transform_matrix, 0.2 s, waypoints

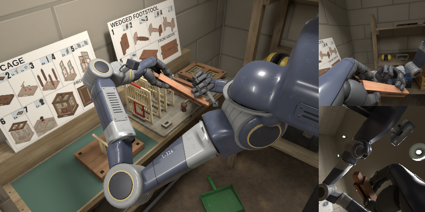R 357 50 257, -5 100 9, -67 -10 74, 17, tips 16 31 124, 23 63 125, 6 63 125, -10 40 59, -21 38 54. L 416 110 314, -43 -53 -73, -37 84 -39, 16, tips 15 -31 124, 21 -62 126, 4 -62 126, -13 -56 122, -28 -58 109. Base. Camera -68 610 751, 58 -54 -61, -72 -70 -5
right matrix: -0.741 -0.670 -0.046 0.357 0.025 -0.096 0.995 0.050 -0.671 0.736 0.088 0.257; gripper: 0.017; thumb: 0.016 0.031 0.124; index: 0.023 0.063 0.125; middle: 0.006 0.063 0.125; ring: -0.010 0.040 0.059; little: -0.021 0.038 0.054
left matrix: -0.823 -0.373 -0.429 0.416 -0.104 0.840 -0.532 0.110 0.559 -0.393 -0.730 0.314; gripper: 0.016; thumb: 0.015 -0.031 0.124; index: 0.021 -0.062 0.126; middle: 0.004 -0.062 0.126; ring: -0.013 -0.056 0.122; little: -0.028 -0.058 0.109
base: 0.000 0.000 0.000

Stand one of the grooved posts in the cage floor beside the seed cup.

right matrix: -0.740 -0.671 -0.044 0.357 0.025 -0.093 0.995 0.050 -0.672 0.736 0.086 0.257; gripper: 0.015; middle: 0.006 0.064 0.125; little: -0.020 0.038 0.054
left matrix: -0.823 -0.374 -0.429 0.416 -0.105 0.841 -0.531 0.110 0.559 -0.392 -0.731 0.314; gripper: 0.001; thumb: 0.017 -0.052 0.117; index: 0.020 -0.048 0.121; middle: 0.004 -0.055 0.123; ring: -0.013 -0.057 0.122
